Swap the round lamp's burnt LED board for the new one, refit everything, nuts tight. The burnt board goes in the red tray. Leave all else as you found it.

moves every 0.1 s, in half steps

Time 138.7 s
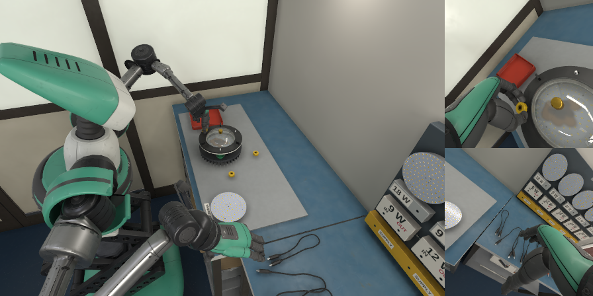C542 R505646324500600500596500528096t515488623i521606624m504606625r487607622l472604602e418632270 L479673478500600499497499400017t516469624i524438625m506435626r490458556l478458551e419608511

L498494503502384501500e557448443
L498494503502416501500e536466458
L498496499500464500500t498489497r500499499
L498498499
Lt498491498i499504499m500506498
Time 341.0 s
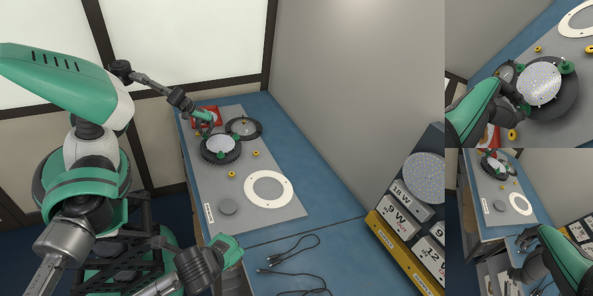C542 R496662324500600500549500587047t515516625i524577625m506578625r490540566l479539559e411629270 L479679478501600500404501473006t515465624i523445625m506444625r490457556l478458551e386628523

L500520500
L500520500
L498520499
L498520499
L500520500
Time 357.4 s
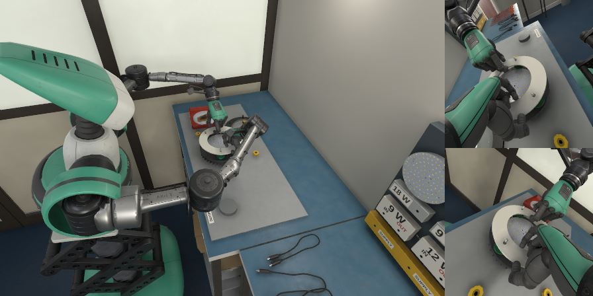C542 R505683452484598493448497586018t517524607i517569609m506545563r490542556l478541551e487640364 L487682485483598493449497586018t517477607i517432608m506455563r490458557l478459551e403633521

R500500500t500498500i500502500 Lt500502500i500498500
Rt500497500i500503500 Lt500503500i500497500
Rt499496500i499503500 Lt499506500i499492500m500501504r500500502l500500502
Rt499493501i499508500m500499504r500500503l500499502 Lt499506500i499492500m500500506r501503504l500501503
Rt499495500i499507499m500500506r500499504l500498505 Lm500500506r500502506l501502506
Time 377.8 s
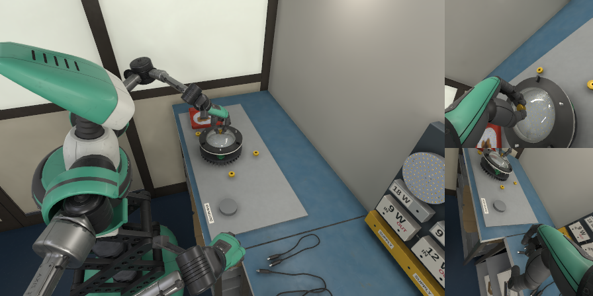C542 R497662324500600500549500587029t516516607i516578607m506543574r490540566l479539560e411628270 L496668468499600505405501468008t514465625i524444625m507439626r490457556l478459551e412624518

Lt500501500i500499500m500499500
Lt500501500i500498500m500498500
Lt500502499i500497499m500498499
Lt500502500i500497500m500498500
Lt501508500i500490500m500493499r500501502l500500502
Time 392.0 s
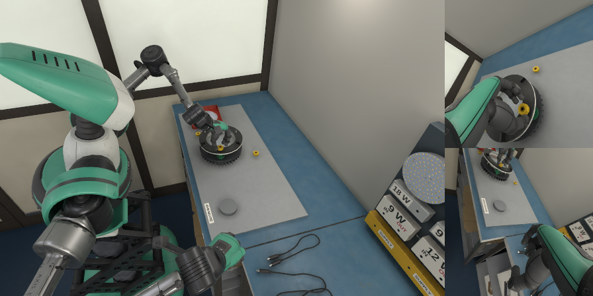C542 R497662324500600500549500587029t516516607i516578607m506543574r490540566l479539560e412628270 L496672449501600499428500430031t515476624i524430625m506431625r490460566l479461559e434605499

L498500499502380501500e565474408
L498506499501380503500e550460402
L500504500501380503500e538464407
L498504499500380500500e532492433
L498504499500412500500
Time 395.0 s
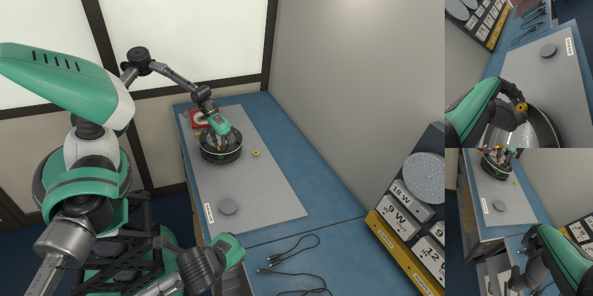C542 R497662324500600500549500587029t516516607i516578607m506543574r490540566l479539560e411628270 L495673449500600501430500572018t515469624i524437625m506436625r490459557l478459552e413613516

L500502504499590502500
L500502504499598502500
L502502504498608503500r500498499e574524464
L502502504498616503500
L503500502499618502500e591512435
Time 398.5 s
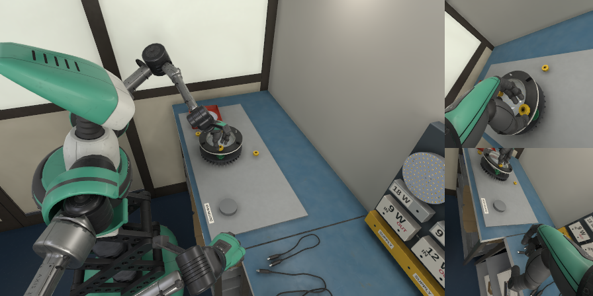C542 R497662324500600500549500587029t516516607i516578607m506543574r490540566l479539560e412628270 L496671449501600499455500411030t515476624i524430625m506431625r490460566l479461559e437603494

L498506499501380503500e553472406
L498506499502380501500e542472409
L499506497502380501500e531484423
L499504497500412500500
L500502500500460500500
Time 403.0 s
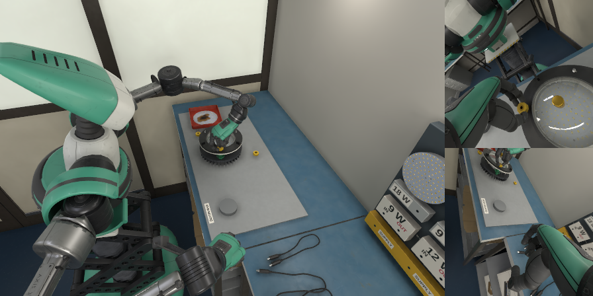C542 R497662324500600500549500587029t516516607i516578607m506543574r490540566l479539560e412628270 L496673449500600500591500542018t516470624i524438625m506437625r490457556l478459551e447622491

L500492500501450498500t500501500i500499500m500499500
L500490500501406498500t500502500i500498500m500498500e448496562
L497492501500386500500t500502500i500498500m500497500e432492574
L497496501498380499500t500504500i500495500m500495500r500501501l500501501e419492575
L500498500498378499500r500501502l501503503
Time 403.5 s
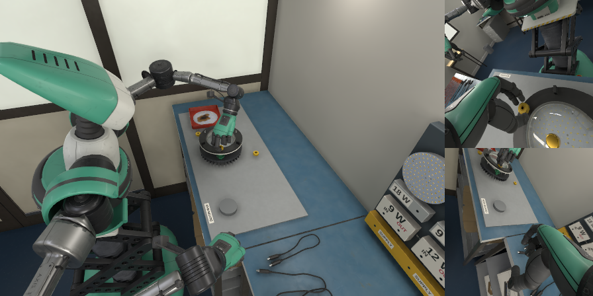C542 R497662324500600500549500587029t516516607i516578607m506543574r490540566l479539560e411628270 L496672449500600501534499594025t516473624i525434625m505433625r490457556l478459551e434621505

L500498500498380499500t499503500i499497500r500502506l500502505e413486558
L498500499499388497500m501499500r500501504
L498498499499396497500l500500503
L499498497499404497500r500502503l500499503e446458513
L499498497499414497500r500502503l500499503
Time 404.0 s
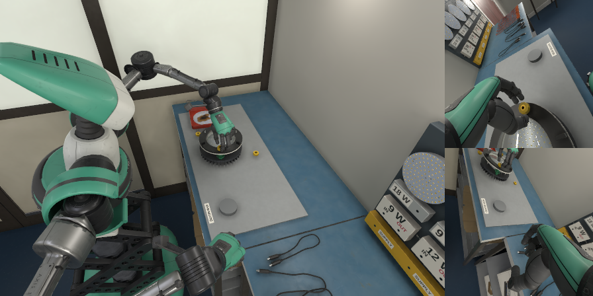C542 R497662324500600500549500587029t516516607i516578607m506543574r490540566l479539560e411628270 L496672449499600501439499579031t515476624i524431625m506430625r490460561l478461556e415615515

L498496499499420497500r500501503l501500502e478454494
L498500499500420500500r500500502e492470493
L501500498500418500500l501500501e509498496
L503498499501416498500r500499501l500500501e528522496
L502498501501408498500r500499501
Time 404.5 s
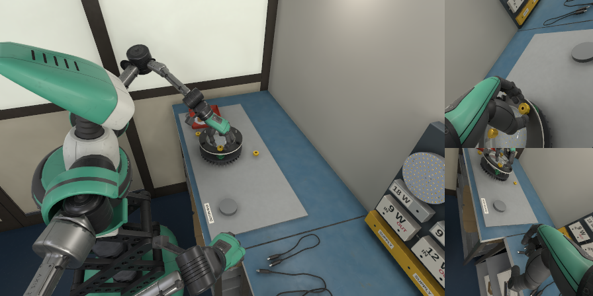C542 R497662324500600500549500587029t516516607i516578607m506543574r490540566l479539560e412628270 L496672449499600500401499516031t515476624i524431625m506430625r490461565l479460559e414610514

L500498500501394498500
L501496498501386498500
L502498497501382498500e590470425
L501500498502380501500e587470414
L500500500502380501500e578480414
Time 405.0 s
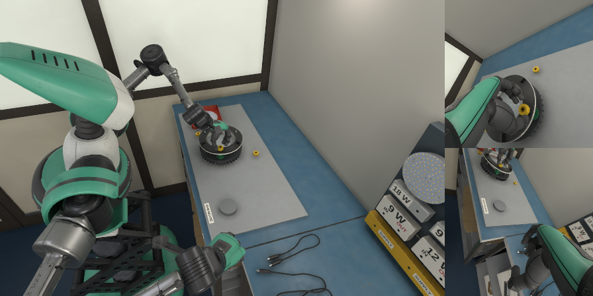C542 R497662324500600500549500587029t516516607i516578607m506543574r490540566l479539560e412628270 L496672448501600499436500423031t515476624i524431625m506430625r490460566l479461560e434604499

L498502499502380501500e566480411
L498504499501380503500e550466406
L498508499501380503500e537466408
L501504498500380500500e532490429
L500502500500412500500
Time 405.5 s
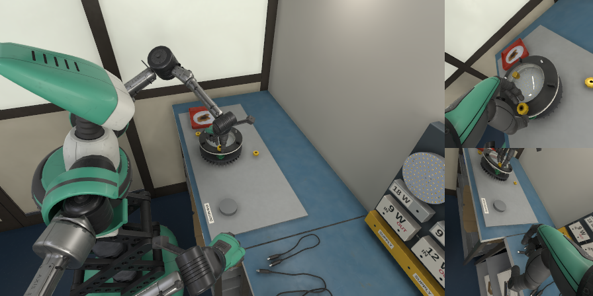C542 R497662324500600500549500587029t516516607i516578607m506543574r490540566l479539560e412628270 L496673448501600500541499409030t515476624i523432625m506430625r490460566l479461560e447598477

L499502502500460500500i500498501
Li500497501
L497502501i501496501
Li501498501m500501500
Lt500496500i501504500m500505500
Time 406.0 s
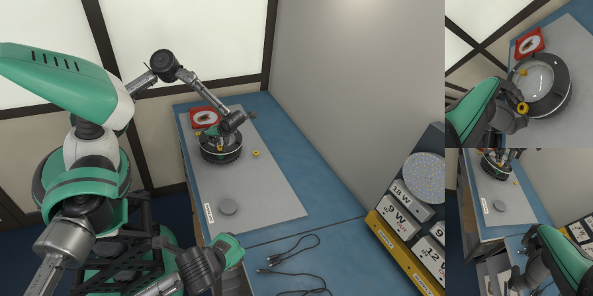C542 R497662324500600500549500587029t516516607i516578607m506543574r490540566l479539560e412628270 L496673448500600500557500418029t515476624i523433625m506430625r490460566l479461560e448600475

L499502502499502502500i500505500
L499502502500504500500i500506500m500505500
L500500500500506500500t500497500i500505500m500505500
L499498497500536500500t500501500i500499500m500505500
L500500496500580500500t500498500i499503499m500502499e477472516
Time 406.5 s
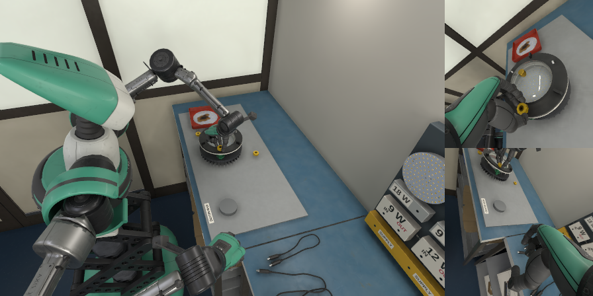C542 R497662324500600500549500587029t516516607i516578607m506543574r490540566l479539560e412628270 L496674449500600500547500412021t515473624i524437626m507437626r490460566l479461560e447599476

L499500495500608500500t500493498i499506498m500503498r500500499l500500498
L498500496499618502500t501487497i499509498m499506497r500500497
L498500496499620502500t501487497i499509497m499507497l501500497e445478563
L495498497500620500500t501489497r500500497
L494498499500620500500i498509497r500500497l501499498e427500582
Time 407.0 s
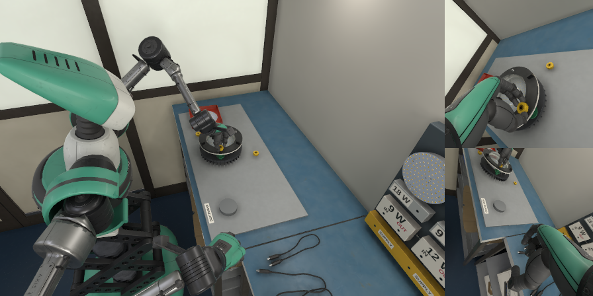C542 R497662324500600500549500587029t516516607i516578607m506543574r490540566l479539560e412628270 L496674448500600500446500416018t516470624i524437626m506437625r491460563l479461557e435593490

L494500499499620502500t500490497l500500498
L493500500499616502500i498510497r500500497l500500498e417532586
L493500500499612502500
L493500500500604500500t499491497r499499497l500499498e431540559
L494502503498592499500
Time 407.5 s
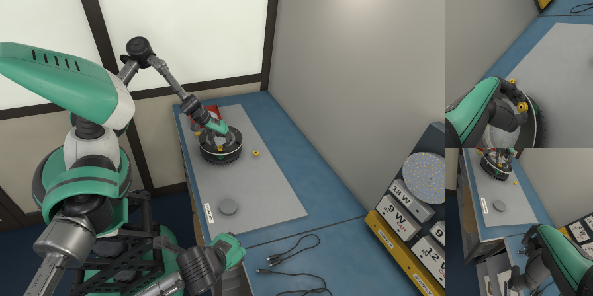C542 R497662324500600500549500587029t516516607i516578607m506543574r490540566l479539560e412628270 L495674448500600501400500504018t516469623i524437626m505437625r490460559l479460554e415601510

L494500503497584501500
L495500501499580502500r500499499l500499498e484552528
L496502502499580502500
L495502504497580501500
L497502505499584502500r500499499
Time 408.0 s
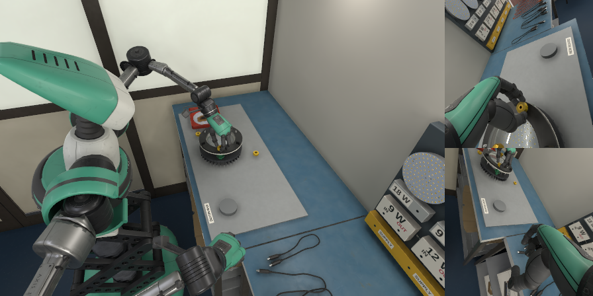C542 R497662324500600500549500587029t516516607i516578607m506543574r490540566l479539560e411628270 L495673449501600500430500571018t515469623i524437626m505436625r490459557l478458551e412613516

L497502505499592502500
L498502503499598502500
L500500504499608502500e577524464
L501500505499616502500
L502500504499618502500e590512437
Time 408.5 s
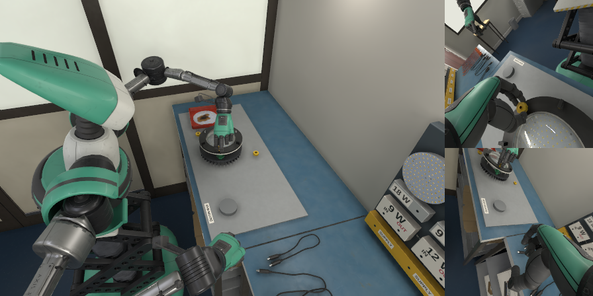C542 R497662324500600500549500587029t516516607i516578607m506543574r490540566l479539560e411628270 L496674449501600500506500600018t515469623i524437626m505436625r490458556l478458551e429621509

L503500502501620503500
L502500501501620503500e580502419
L500498500501610503500
L500498500502570501500
L500498500502526501500
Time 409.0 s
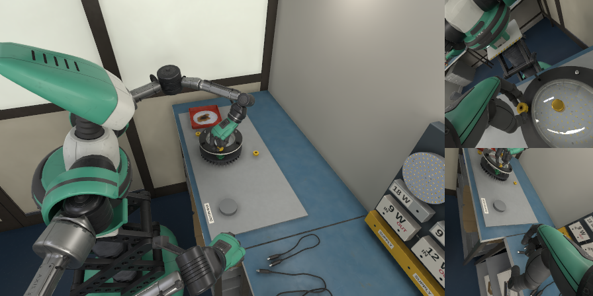C542 R497662324500600500549500587029t516516607i516578607m506543574r490540566l479539560e412628270 L496674449500600499589500546018t515470623i524438626m505437625r490458556l478458551e446622492

hold
hold
Lt501492498i498507498m501504498r500499500
L500494500500492500500t500497499i499502499m500502499
L500492500500452500500t500501500i500499500m500499500r500501500e477492528
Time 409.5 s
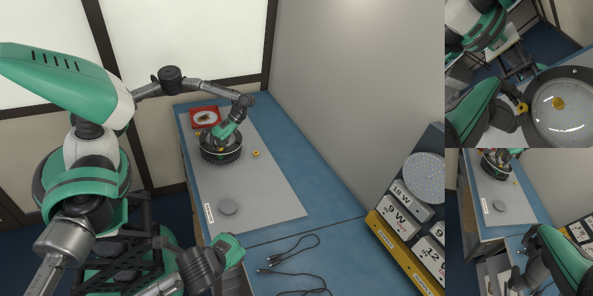C542 R497662324500600500549500587029t516516607i516578607m506543574r490540566l479539560e412628270 L496674449500600500590500544019t515471623i524437626m506437625r490457556l478458551e446622491

L500490500500408500500t500501500i500499500r500501500e453492556
L499490502500386500500t500502500i500499500m500498500e432494574
L499494502501380498500t500503500i500498500m500498500e419492575
L500498500499378497500t500504500i500496500m500496500
L498498499498380499500t500502501i500495500m500496500r500501502l500501501e410482559
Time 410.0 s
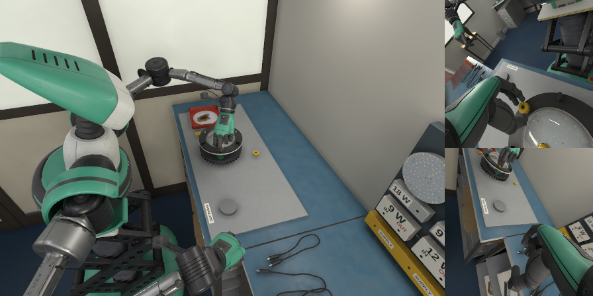C542 R497662324500600500549500587029t516516607i516578607m506543574r490540566l479539560e411628270 L496672449500600501512499599025t515474623i524434626m506434625r490458556l478458551e429620509

L497500498498388499500r500500503l500501504
L498500499499396497500t500500501r500501503l500501503
L499498497499404497500t500501500l501502503e447466515
L498498499499414497500r500501505l501501504
L498498499499420497500m501499500
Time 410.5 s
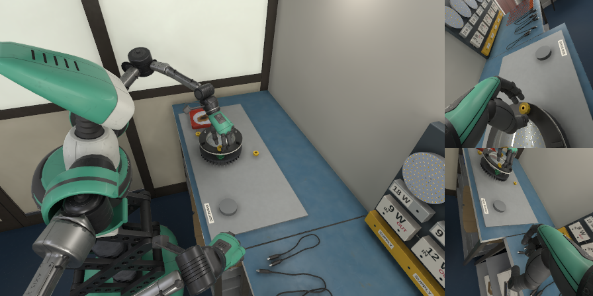C542 R497662324500600500549500587029t516516607i516578607m506543574r490540566l479539560e411628270 L496672449500600501427500569030t515476624i524430626m506431625r490460561l479461556e413612515

L498500499498420499500r500500504l500500503
L501498498500418500500l500500502e509498496
L503498499500416500500r500500502e528512491
L503500499501406498500
L503498499501394498500
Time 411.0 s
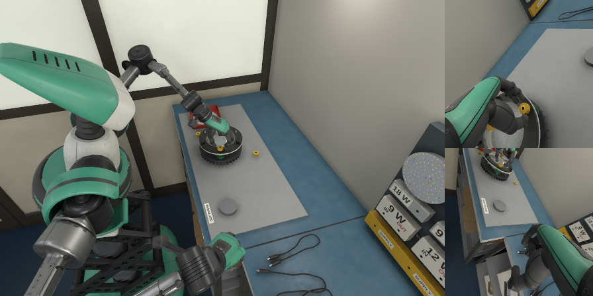C542 R497662324500600500549500587029t516516607i516578607m506543574r490540566l479539560e412629270 L496672449500600500400500498031t515476624i524430626m507430625r490460566l479461559e417609513

L501496498501386498500e580462438
L500498500502382501500e587462423
L500498500502380501500
L501500498502380501500e579488416
L499502497502380501500e570496416
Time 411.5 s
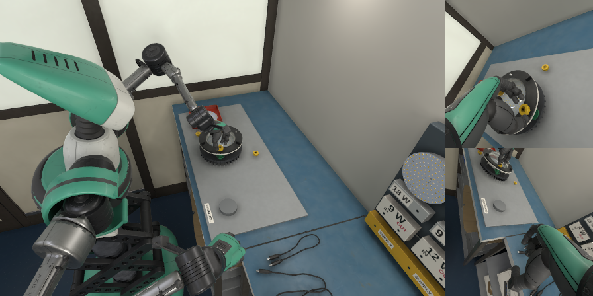C542 R497662324500600500549500587029t516516607i516578607m506543574r490540566l479539560e412628270 L496672449501600499455499411031t515476624i524430626m507430625r490460566l479461559e437602494

L498506499502380501500e552478410
L498508499501380503500e540474412
L498504499502380501500e531482423
L498504499500412500500i500498500
L499502502500460500500
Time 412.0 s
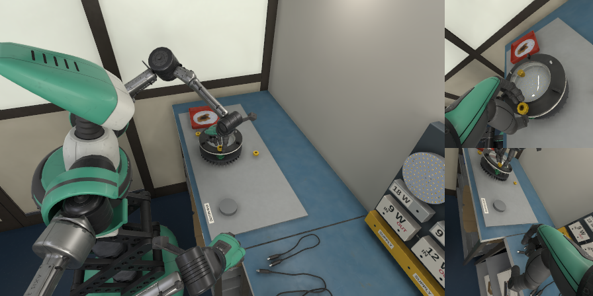C542 R497662324500600500549500587029t516516607i516578607m506543574r490540566l479539560e411628270 L496673448501600501549500413029t515476624i524433625m507430625r490460566l479461559e448598475

Li500497500
Li500495500
Li500496501
Lt500496500i500501501m500505500
L500502500499502502500
L500502500497504501500t500496500i501503500m500505500
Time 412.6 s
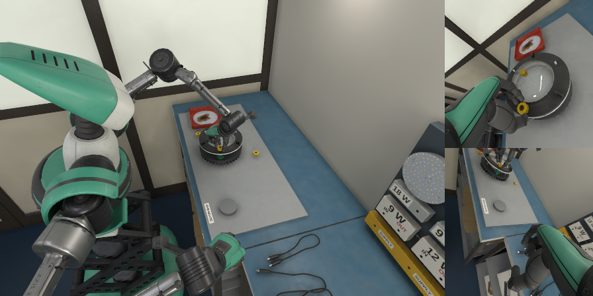C542 R497662324500600500549500587029t516516607i516578607m506543574r490540566l479539560e412628270 L496673448500600500556500417024t515473624i523434625m507434625r490460566l479461559e448599475

L500500500498506499500t500497500i501504500m500505500
L500498500500534500500t500497500i500504500m499500500e491486504
L499500497500580500500t500501500i500504500m500499500
L499500495500608500500t500498499i499501499m500503499e463466532
L498498496500618500500t501492498i499503499m500506498r500500498l500500499
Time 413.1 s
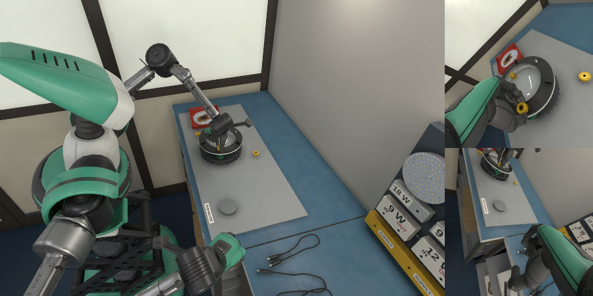C542 R497662324500600500549500587029t516516607i516578607m506543574r490540566l479539560e412628270 L496674448500600500519500402021t515472624i524437626m506434626r490460566l479461559e443595479

L497500498500618500500t501487497i499507498m500509497r500500497l501500497e444474560
L496498500500618500500t501487497
L493500500499618502500i499507498r500500497l501499497
L493500500499618502500m499508497r500500497
L495500501499616502500l500500498
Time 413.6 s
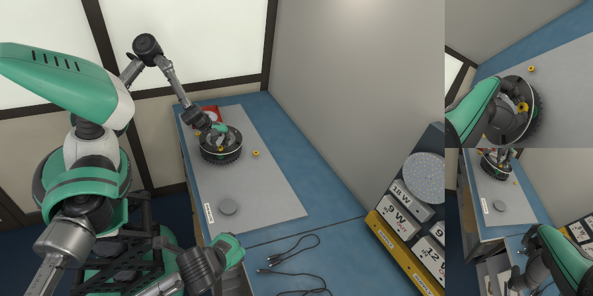C542 R497662324500600500549500587029t516516607i516578607m506543574r490540566l479539560e412628270 L495673448499600500415500447018t516469624i524436626m507435626r491460561l479460555e426594499

L495502501499612502500i499508498r500500497l500500498
L494502503498604499500
L495502504497590501500t500490497r499499497l500499498
L495502504497582501500
L496502502497578501500e483550525
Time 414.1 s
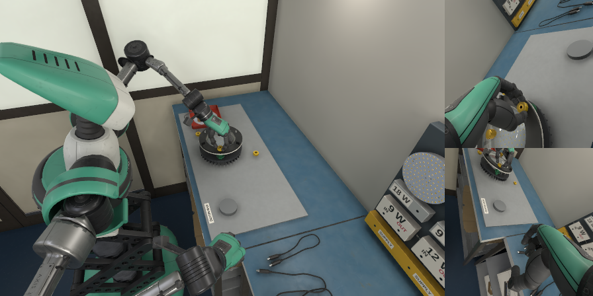C542 R497662324500600500549500587029t516516607i516578607m506543574r490540566l479539560e411628270 L495673448500600501404500528018t516468624i524436626m506435626r490459558l479459553e412606514

L498502503499578502500i498509497r500499499l500499499e501558519
L497502505499578502500
L497502505498582503500
L500502504498590503500t500490497r500499499l500500499
L500502504498598503500e559530479
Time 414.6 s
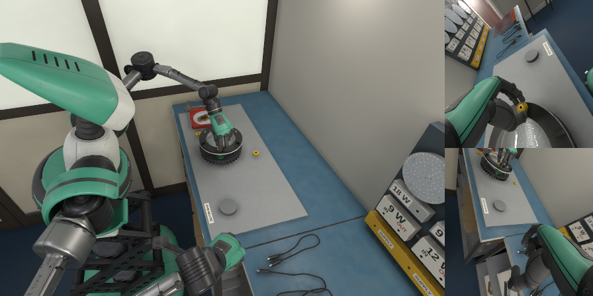C542 R497662324500600500549500587029t516516607i516578607m506543574r490540566l479539560e411628270 L495673449501600501449499586018t515468624i524436625m506435626r490458557l478458552e417618515

L501502505498606503500
L502502504498614503500e589514447
L503500502498618503500
L503500502499620502500e587508426
L503500499501620503500
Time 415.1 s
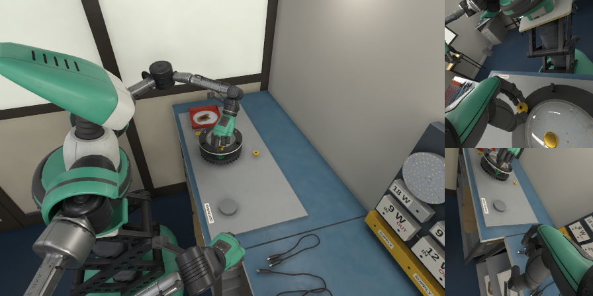C542 R497662324500600500549500587029t516516607i516578607m506543574r490540566l479539560e412628270 L496674449501600499557500582018t514469624i524437625m506435626r490458556l478458551e438622501

L501500498501610503500e565498424
L501500498501568503500
L501498498501526503500
hold
hold
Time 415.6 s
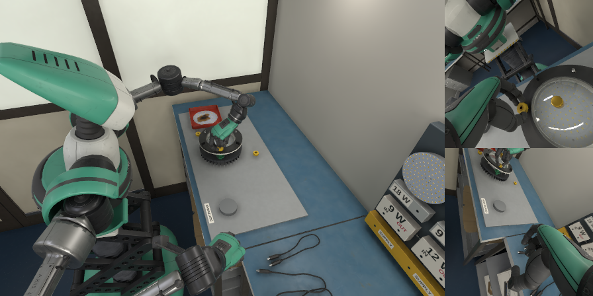C542 R497662324500600500549500587029t516516607i516578607m506543574r490540566l479539560e412628270 L496674449500600499591500541018t515470624i524437625m506436625r490458556l478458551e447622491

L500498500t500493498i499504499m500505498r500499500
L500494500502490501500t500498500i500501500m500502500
L500492500500450500500t500501500i500499500m500499500r500501500
L500490500501406498500t500501500i500499500m500499500r500501500e451498560
L497494501500386500500t500502500i500498500m500498500e429492574
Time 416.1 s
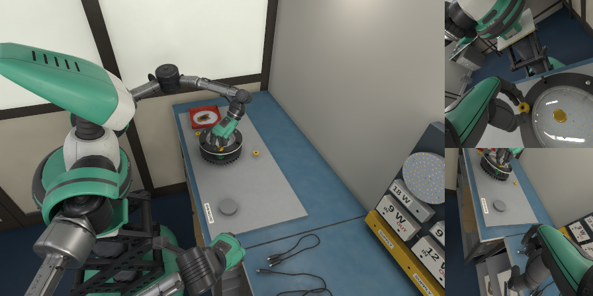C542 R497662324500600500549500587029t516516607i516578607m506543574r490540566l479539560e412628270 L496673449500600500578500563019t515470624i524436625m506435626r490458556l478458551e442622497

L497496501498380499500t500503500i500497500m500497500
L498498499498378499500t500504500i500495500m500496500r500501502l500501502e410490570
L498500499498380499500t500504500r500501503l500501503
L498498499498388499500r500501507l501502506e419478543
L498498499498396499500r500501506l501500504
